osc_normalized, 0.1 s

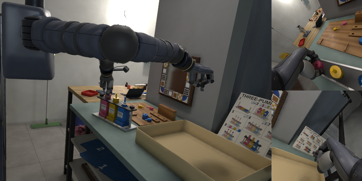R 688 -332 296, 43 1 -90, 90 -1 43, 0, tips 21 44 80, 18 47 124, 6 44 75, -10 40 66, -22 39 60. L 436 125 138, 0 0 -100, -40 -92 0, 29, tips 16 -25 124, 24 -68 125, 6 -68 125, -10 -40 66, -22 -39 60. Base. Camera 58 -1026 456, 42 88 -22, 91 -40 12

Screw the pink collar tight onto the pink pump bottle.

[0.000, 0.000, 0.000, 0.000, 0.000, 0.000, 1.00, 0.000, 0.000, 0.000, 0.000, 0.000, 0.000, 0.000, 0.000, 0.000, 0.000, 0.000, 0.000, 0.000, 0.000, 0.000, 0.002, -0.001, -0.003, 0.002, 0.001, -0.298, 0.74, 0.003, -0.037, -0.012, -0.006, 0.015, -0.008, 0.000, 0.016, -0.007, 0.000, -0.006, -0.013, -0.001, -0.002, -0.007, 0.000, 0.000, 0.000]
